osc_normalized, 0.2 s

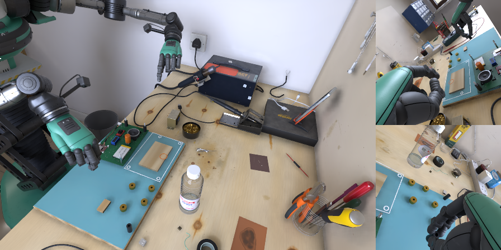R 573 -145 101, 8 -2 -100, 97 -21 8, 2, tips 15 37 124, 24 53 125, 6 57 125, -10 43 56, -22 41 52. L 577 248 168, 14 -33 -93, -34 87 -36, 0, tips 32 -78 95, 29 -110 121, 6 -41 64, -10 -37 59, -22 -37 54. Base. Camera 926 -399 558, -27 72 -64, 91 41 7

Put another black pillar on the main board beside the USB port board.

[-0.200, 0.187, 0.000, 0.000, 0.000, 0.000, 1.00, 0.000, 0.000, 0.000, 0.000, 0.000, 0.000, 0.000, 0.000, 0.000, 0.000, 0.000, 0.000, 0.000, 0.000, 0.000, 0.000, 0.000, 0.000, 0.000, 0.000, 0.000, 1.00, 0.000, 0.000, 0.000, 0.000, 0.000, 0.000, 0.000, 0.000, 0.000, 0.000, 0.000, 0.000, 0.000, 0.000, 0.000, 0.000, 0.000, 0.000]
